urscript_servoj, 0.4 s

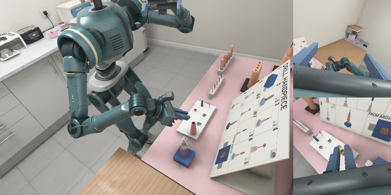R joints 11 38 -7 116 -123 64 -15, 504 -212 928, 63 51 -59, 63 -78 0, 12. L joints 67 21 -38 130 -119 58 30, 372 -69 1273, 34 -94 -7, -94 -35 6, 110. Torso joints 394. Base. Camera 661 -654 1471, -44 60 -67, 87 46 -16
servoj([0.1892, 0.6586, -0.1286, 2.0318, -2.1382, 1.1168, -0.2647]) # right
rq_move(228) # right
servoj([1.1682, 0.3701, -0.6655, 2.2633, -2.0804, 1.0130, 0.5224]) # left
rq_move(0) # left
set_torso([0.394])
set_base([0.000, 0.000, 0.0000])

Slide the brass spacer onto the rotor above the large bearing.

servoj([0.2414, 0.7667, 0.0193, 1.8933, -1.9381, 1.1715, -0.3837]) # right
rq_move(254) # right
servoj([1.1667, 0.3709, -0.6658, 2.2642, -2.0811, 1.0124, 0.5221]) # left
